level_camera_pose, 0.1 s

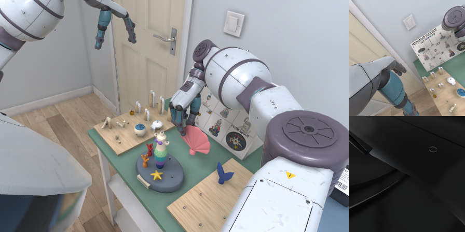R 74 465 545, 9 97 -20, -81 -4 -59, 0, tips 21 49 153, 25 70 154, 9 56 78. L -195 279 807, 0 100 0, -74 0 -67, 119, tips 21 14 152, 30 -130 154, 6 -130 154. Camera 609, 5 60 80, 100 -8 0
R518616386509597480419496441000t500500500i500500500m500500500 L451570452500600500426500433119t500500500i500500500m500500500

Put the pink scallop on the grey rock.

R507618387510597480420496441000t503521492i503480491
